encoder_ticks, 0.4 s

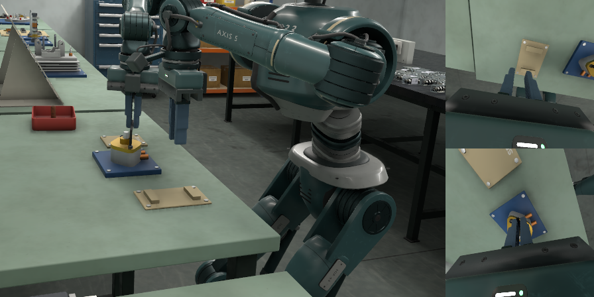R joints 107 21 -105 100 -76 80 5, 430 -45 88, 1 -1 -100, -94 33 -1, 5. L joints 97 56 -83 111 98 -101 56, 419 241 138, 0 0 -100, -1 -100 0, 22. Torso joints 338. Base. Camera 735 1183 417, -38 -88 -29, -92 38 7
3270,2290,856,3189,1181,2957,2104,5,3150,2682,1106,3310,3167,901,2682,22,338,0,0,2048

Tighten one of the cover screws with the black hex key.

3284,2274,849,3225,1197,2939,2360,0,3150,2684,1106,3312,3167,901,2682,22,338,0,0,2048
